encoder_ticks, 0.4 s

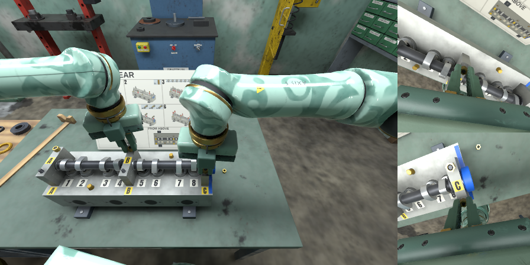R joints 101 6 -90 109 -122 109 60, 354 41 185, 0 0 -100, 13 -99 0, 12. L joints 108 64 -98 131 127 -106 -52, 376 255 185, 0 0 -100, 46 -89 0, 12. Torso joints 300. Base. Head 12 48. Camera 158 16 534, 65 14 -74, 21 -98 0
3202,2120,1025,3286,659,3283,2733,12,3282,2774,932,3540,3498,840,1455,12,300,0,0,2048,2184,2594

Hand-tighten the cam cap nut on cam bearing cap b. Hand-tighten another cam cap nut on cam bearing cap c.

3132,2118,1086,3283,556,3386,3246,0,3203,2777,1019,3542,3507,788,914,0,301,0,0,2048,2184,2594
